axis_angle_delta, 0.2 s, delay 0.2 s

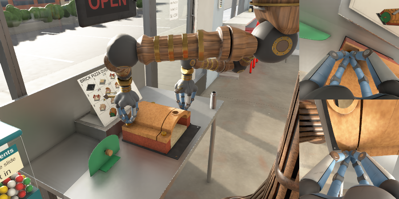R 502 -138 134, 2 2 -100, 66 -75 0, 4, tips 0 -12 181, 11 -1 181, 4 12 180, -5 1 181. L 719 136 133, 1 -2 -100, 95 -32 1, 6, tips 0 15 177, 11 0 178, -2 -11 178, -16 -3 178. Base. Camera 37 1026 787, 47 -77 -43, -86 -50 -4

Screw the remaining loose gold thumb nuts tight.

right position: -0.1 -0.1 -2.2; rotation: -0.34 0.92 -0.18 1.0; gripper: 0.0; thumb: 0.0 1.8 -1.0; index: -2.4 0.1 -1.4; middle: -0.4 -2.2 -1.3; ring: 2.0 -0.1 -1.2
left position: 0.2 0.0 0.0; rotation: 0.00 0.03 1.00 40.9; gripper: 1.2; thumb: 0.0 0.4 0.1; index: 0.2 -0.1 0.1; middle: 0.1 -0.2 0.1; ring: -0.5 -0.1 0.2
base: 0.0 0.0 0.0
